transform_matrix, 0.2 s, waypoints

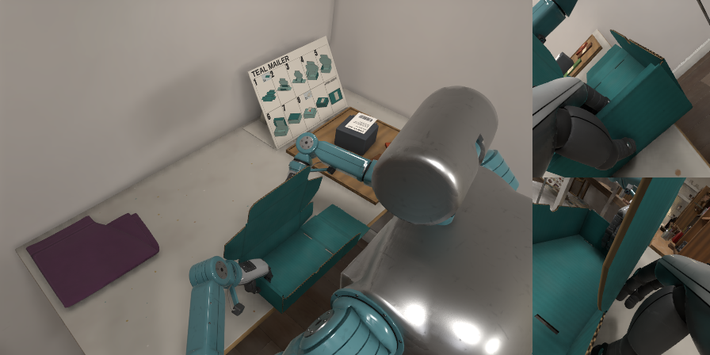R 478 -162 873, -17 22 -96, -6 97 24, 59, tips 15 10 125, 21 83 125, 4 84 125. L 388 63 852, -1 -14 -99, 5 99 -14, 3, tips 15 -44 122, 20 -62 124, 4 -62 123. Base. Camera -54 513 1818, 50 -54 -67, -73 -68 0
right matrix: -0.983 -0.064 -0.171 0.478 -0.102 0.969 0.225 -0.162 0.151 0.238 -0.959 0.873; gripper: 0.059; thumb: 0.015 0.010 0.125; index: 0.021 0.083 0.125; middle: 0.004 0.084 0.125
left matrix: -0.999 0.050 -0.008 0.388 0.051 0.988 -0.144 0.063 0.000 -0.145 -0.989 0.852; gripper: 0.003; thumb: 0.015 -0.044 0.122; index: 0.020 -0.062 0.124; middle: 0.004 -0.062 0.123
base: 0.000 0.000 0.000

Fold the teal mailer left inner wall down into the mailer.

right matrix: -0.983 -0.063 -0.171 0.477 -0.102 0.969 0.225 -0.161 0.151 0.239 -0.959 0.873; gripper: 0.060; index: 0.022 0.085 0.125; middle: 0.004 0.084 0.126
left matrix: -0.999 0.049 -0.010 0.388 0.050 0.989 -0.138 0.064 0.003 -0.139 -0.990 0.845; gripper: 0.000; thumb: 0.019 -0.067 0.111; index: 0.020 -0.045 0.117; middle: 0.004 -0.053 0.119
